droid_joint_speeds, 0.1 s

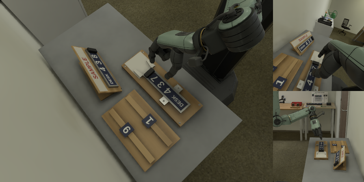R joints -31 -7 112 -44 -105 114, 464 43 947, 35 -1 -94, 2 -100 2, 37, tips 20 17 149, 20 95 150, 8 53 89, -13 49 79. Torso joints 792. Base. Camera 665 256 1457, -16 -35 -92, -80 59 -9

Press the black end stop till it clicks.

[-0.13, 0.09, 0.09, -0.05, -0.21, -0.04, 0.67, 0.000, 0.000, 0.000, 0.000, 0.000, 0.000, 0.000, 0.000, 0.000, 0.000, 0.000, 0.000, 0.000, 0.000, 0.000, 0.00]
